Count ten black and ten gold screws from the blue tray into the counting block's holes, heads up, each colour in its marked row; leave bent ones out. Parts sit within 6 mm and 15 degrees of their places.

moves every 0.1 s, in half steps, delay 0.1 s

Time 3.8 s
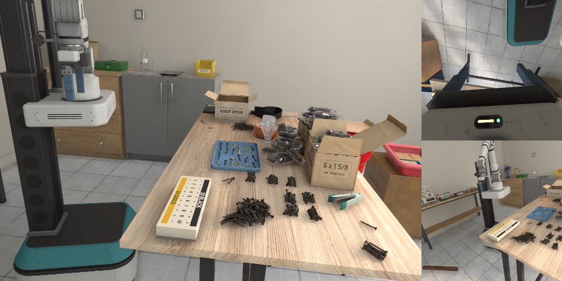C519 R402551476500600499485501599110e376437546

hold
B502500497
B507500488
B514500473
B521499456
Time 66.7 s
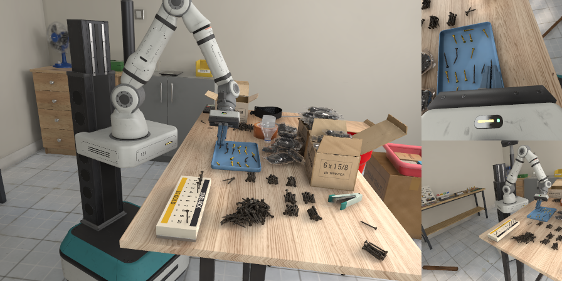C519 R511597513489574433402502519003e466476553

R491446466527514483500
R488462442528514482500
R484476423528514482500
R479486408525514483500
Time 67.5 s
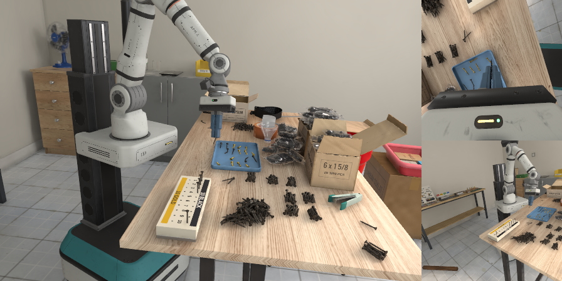C519 R506583486500594467410514541003e444469541

R480490395527514483500
R480492395527514483500
R480492395526512481500
R480490395526512481500
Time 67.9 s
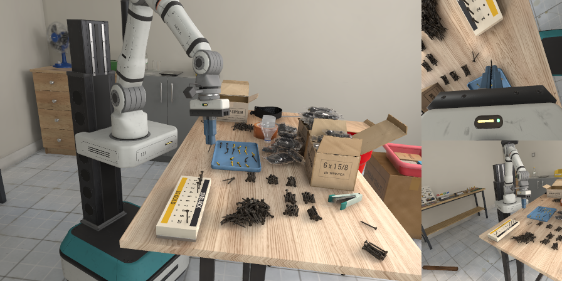C519 R502581465509598485416516553003e444471529

R480490395525512483500
R480492395525514483500
R480492397526514481500
R482492402526514481500
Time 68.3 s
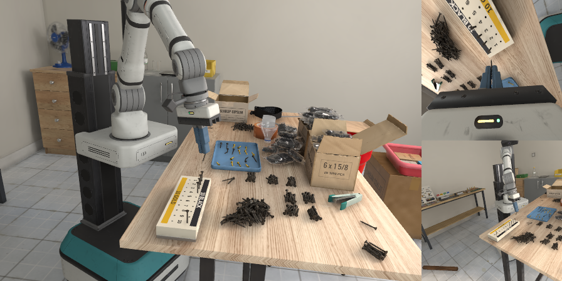C519 R498579443521598502424515563003e444478512

R484492408527512483500
R486494422527512483500
R487500435526514481500
R490510454526514481500
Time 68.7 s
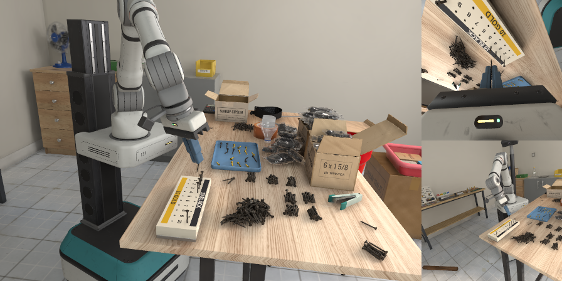C519 R495578424534592518432511572003e443489493

R494524469526514481500
R498540484525514483500
R500546496525514483500
R499540502522512485500
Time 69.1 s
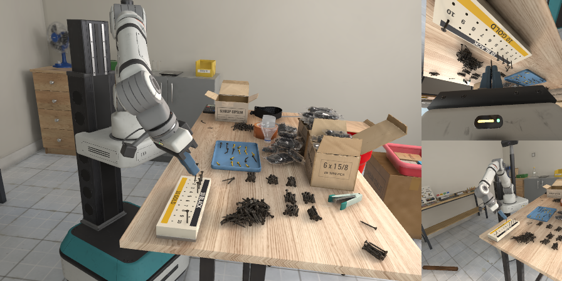C519 R494582416548582530441505580003e441499481

R501528503518508488500
R501512503510504493500
R500504500
hold
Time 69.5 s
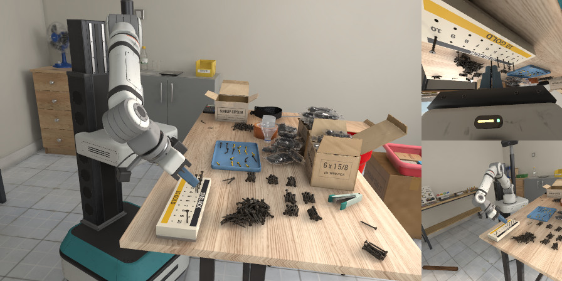C519 R494589417557574537446499584003e439505476

hold
R500502500
R500504500502500501500
R500508500
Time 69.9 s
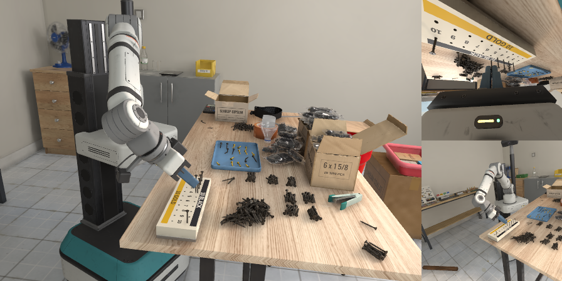C519 R494589417557574537446499584003e439505476

R500512500
R500514500
R500514500
R500518500
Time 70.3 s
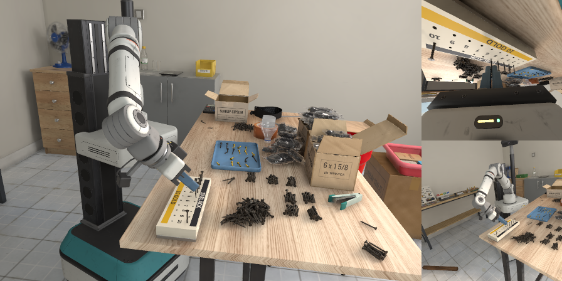C519 R494591417556574537446499584003e439507475

R499522502
R500520500
R500514500
R500508500
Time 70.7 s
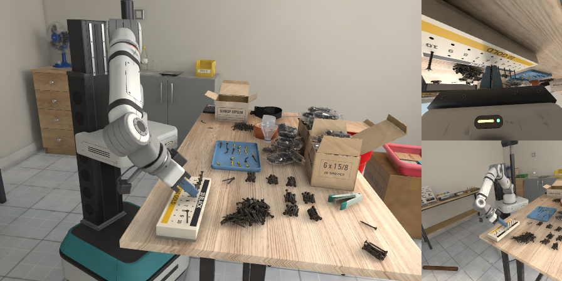C519 R494595417556574537446498584003e440508474

hold
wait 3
R500498500500500500510
hold
hold
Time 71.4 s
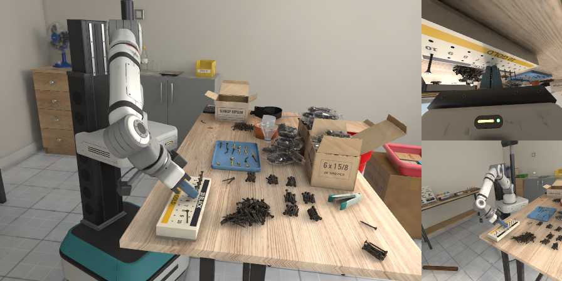C519 R494596417556574537446498584003e440509474

hold
hold
hold
R498498499
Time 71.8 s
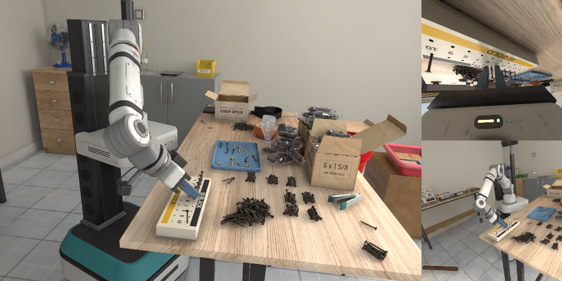C519 R494596417556574537446498584013e440509474

R493486497495498502500
R488470493490496507500
R483454495484492511500
R484452502479488513500
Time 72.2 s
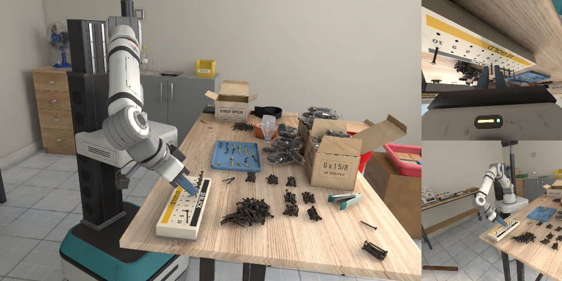C519 R492592416554577535445501583013e439507475

R492460523476486516500
R503474547476486516500
R514490574476488516500
R520500589474488515500
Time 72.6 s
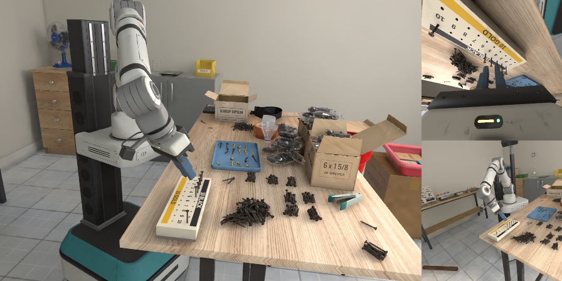C519 R491585422542587526437508577013e440496485

R525506603474486515500
R528506606476486516500
R527508608476486516500
R527506608476488516500
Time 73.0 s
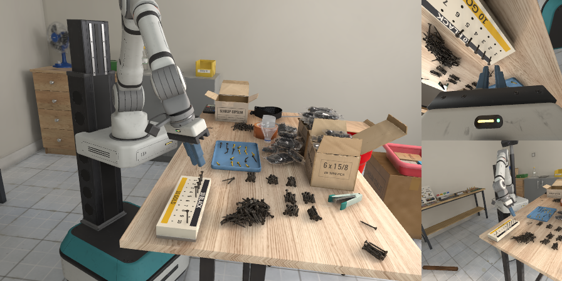C519 R496586443531594512428515568013e443482503

R527508608476488516500
R527506608478486516500
R527508608477486518500
R527506608475488517500
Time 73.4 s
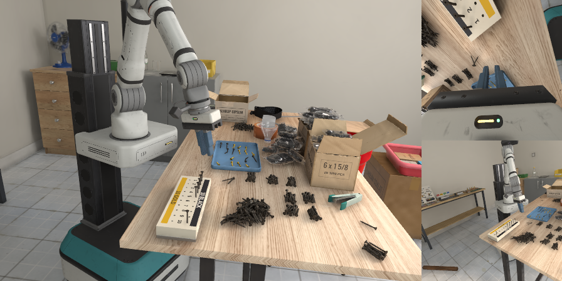C519 R501588465520598498421517558013e444474521

R529508609476488516500
R527506608476486516500
R528508606476486516500
R528506606476488516500
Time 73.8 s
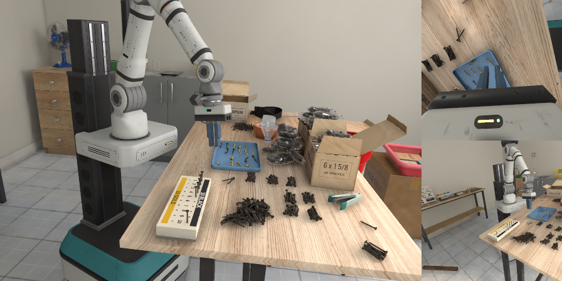C519 R507589488510598481413518547013e444470536

R527508608476488516500
R529506609477488514500
R529508609477488514500
R528508606476488516500
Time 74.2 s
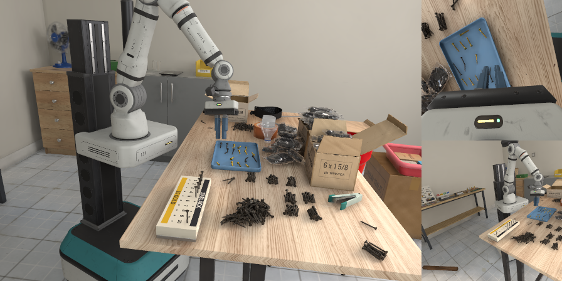C519 R512591510502594465408516536013e448469546

R528508600476488516500
R525506592477488514500
R521506577477486514500
R517506562476486516500
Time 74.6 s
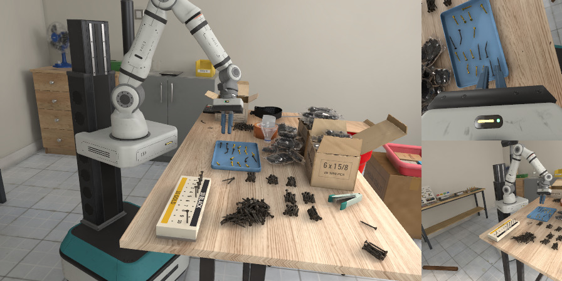C519 R517592530497586449404511525013e457472555

R512512542476488516500
R508516526478488515500
R503516512481490514500
R502512505485492509500
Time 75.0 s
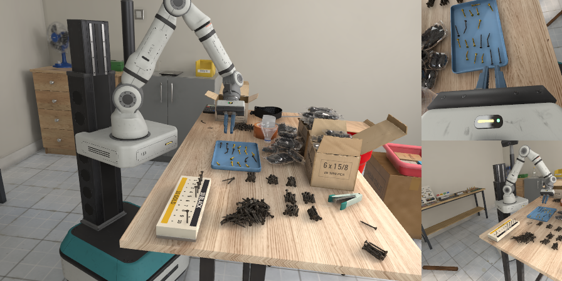C519 R520595538493575435401504514013e467477564

R502506501491494505500
hold
hold
hold
R498504490
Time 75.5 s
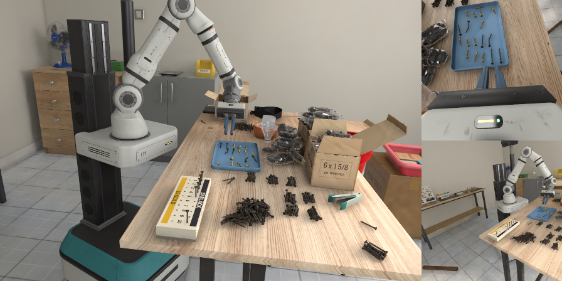C519 R520596538493571430401501511013e470479566

R494508478
R493514466
R493518460502498501500
R493522460
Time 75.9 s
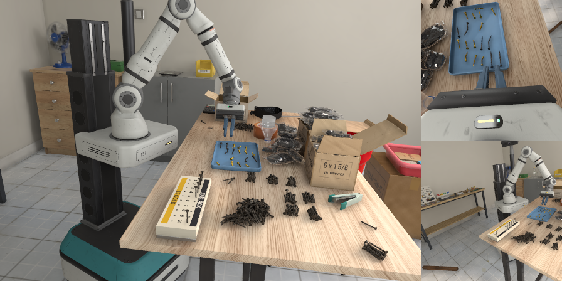C519 R519598535493572431401501511013e471480564

R496522465
R497518477
R499512488
R498506495
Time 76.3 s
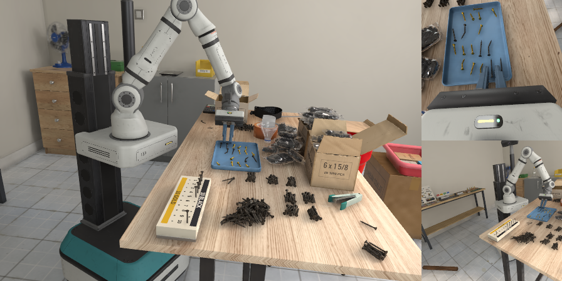C519 R518602528493572431401501510013e474481561

hold
hold
R500500500500500500488
hold
hold
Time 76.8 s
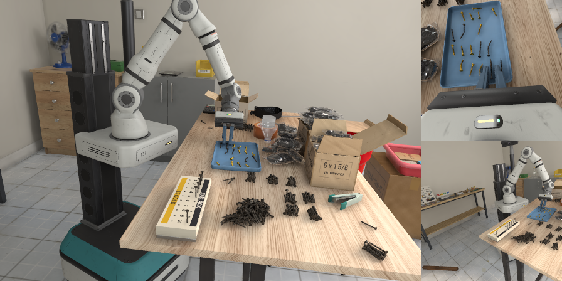C519 R518603527493572431401501510013e474481561

hold
hold
hold
hold
hold
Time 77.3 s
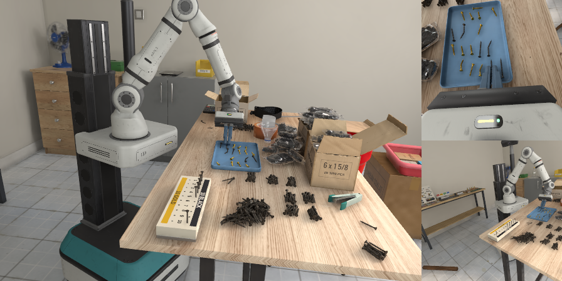C519 R518603527493572431401501510003e474481561

R500484500
R500464500501502498500
R498444499509506495500
R496434494517510490500
R495436482521512487500
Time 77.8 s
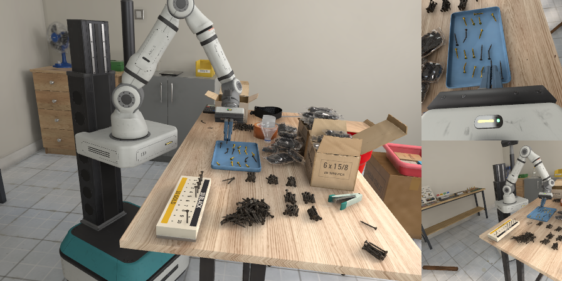C519 R518597527493574433401502512003e469478560

R490446467523512486500
R487464446523512486500
R481476424524512484500
R479486408523514486500
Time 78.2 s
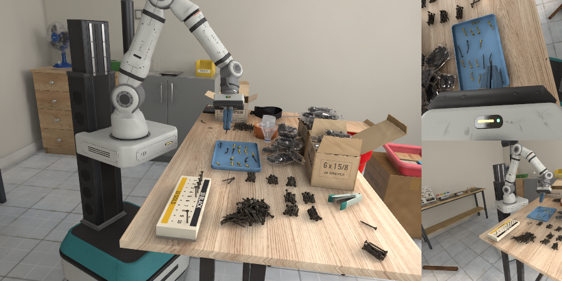C519 R516586521496584446403509521003e453471553

R476492400523514486500
R475494397522514485500
R475492397522512484500
R475492397524512484500
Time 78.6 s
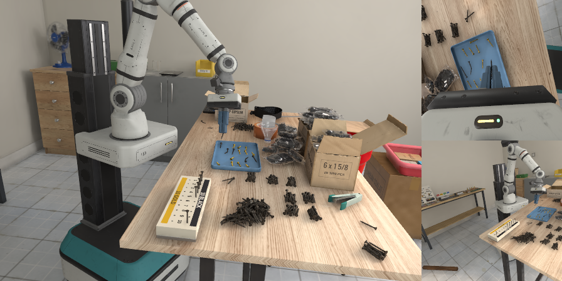C519 R512584501500592462406514532003e445469545

R478492396523512486500
R478494396523512486500
R477492398523512486500
R475494397524512484500
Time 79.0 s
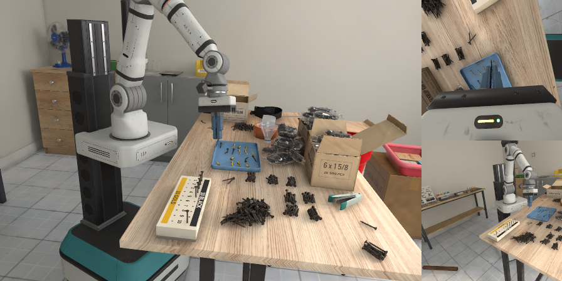C519 R508582479508597478412517543003e443469537

R477492398522512484500
R477494398522512485500
R477492398523512486500
R477494398523514486500
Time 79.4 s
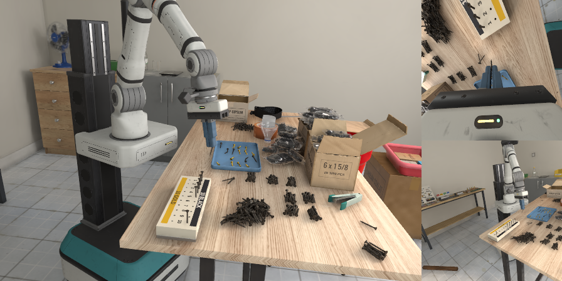C519 R503580458517598493418518554003e444473523

R477492398524514484500
R479492399522512484500
R479494399522512484500
R479494403523514486500
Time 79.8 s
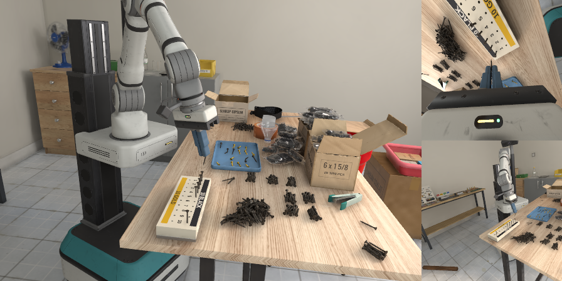C519 R498579437527596508425515565003e444481506

R478494410523514486500
R482496422522512485500
R484500436522512484500
R489512456524514484500
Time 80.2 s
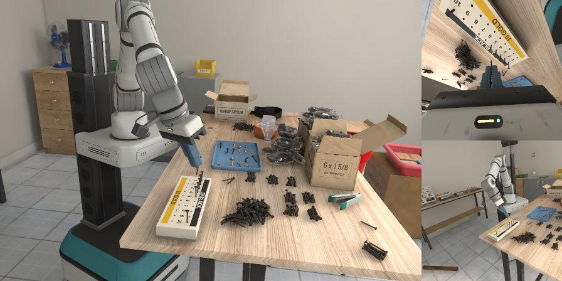C519 R494578418538590521433511573003e443493488

R493526471524514484500
R497540486523514486500
R500544496523512486500
R500538500519510486500
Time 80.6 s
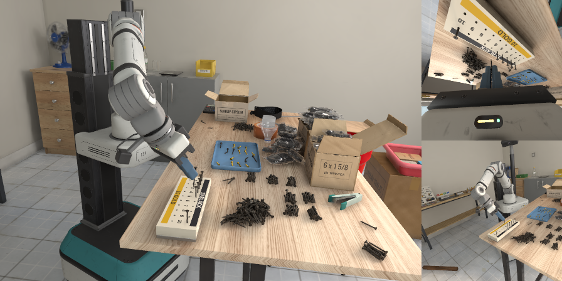C519 R493582411549581531441504581003e440504477

R499528502515508491500
R499514502509506495500
hold
hold
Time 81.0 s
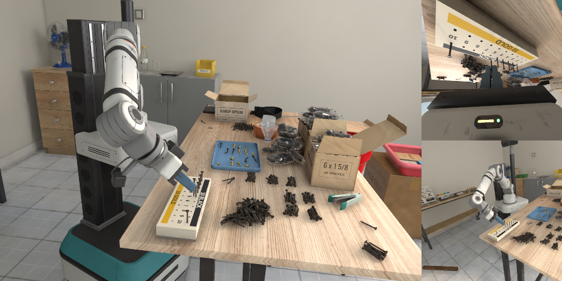C519 R493589411557574537447499584003e439510473

hold
R500502500
R502506501
R502510501
R500512500
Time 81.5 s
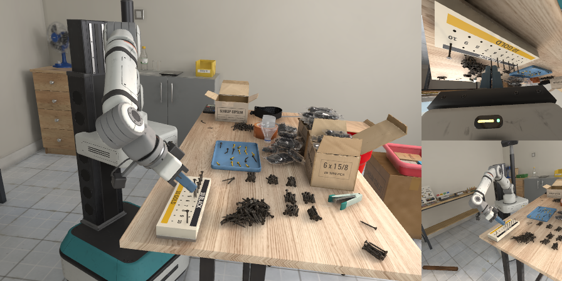C519 R493589411557574537447499585003e439510473

R500512500
R500514500
R500518500
R500520500
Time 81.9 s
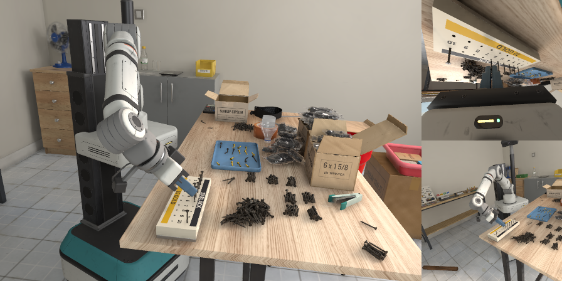C519 R493592411557574537447499585003e439511472

R500520500
R499516502
hold
hold
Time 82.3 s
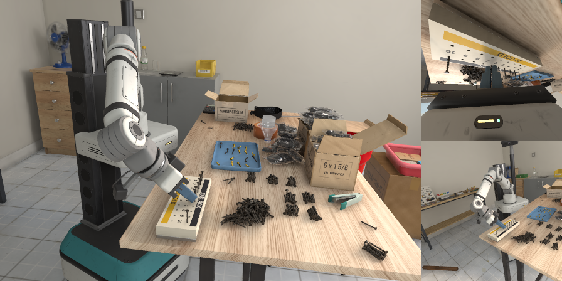C519 R493596411557574537447499585003e439513471

hold
R500500500500500500510
hold
hold
